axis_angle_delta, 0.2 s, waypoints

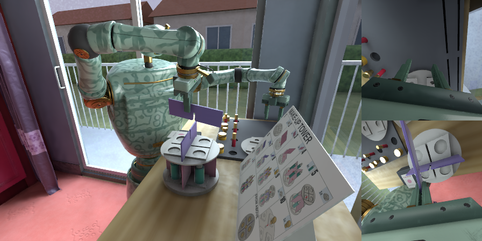R 459 9 271, -27 13 -95, 56 -79 -26, 4. L 419 525 109, 0 0 -100, 96 29 0, 52. Base. Camera 991 -302 469, -82 43 -37, 48 88 -4

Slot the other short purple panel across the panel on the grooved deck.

right position: -0.2 -0.7 -0.8; rotation: -0.38 -0.84 0.39 9.0; gripper: 0.0
left position: 0.0 0.0 0.0
base: 0.0 0.0 0.0
